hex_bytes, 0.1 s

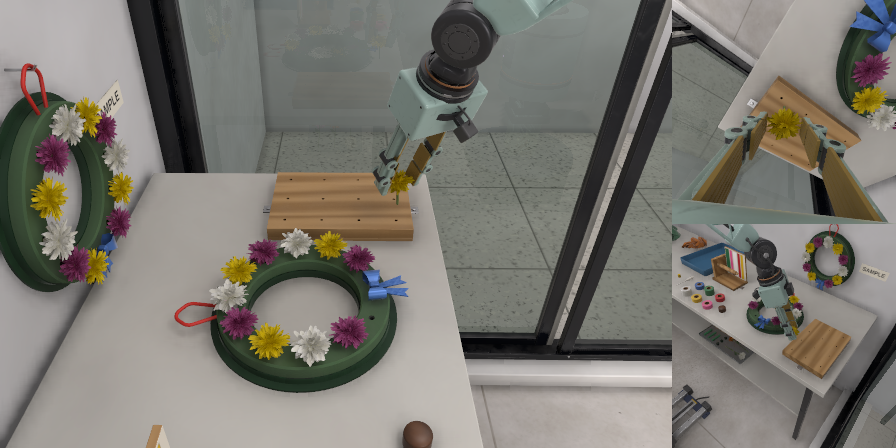R 115 541 856, -19 92 34, -88 0 -48, 57. Base. Camera 655, 0 61 80, 100 1 0

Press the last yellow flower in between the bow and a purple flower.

87A87B7A0848803899AD1800800800
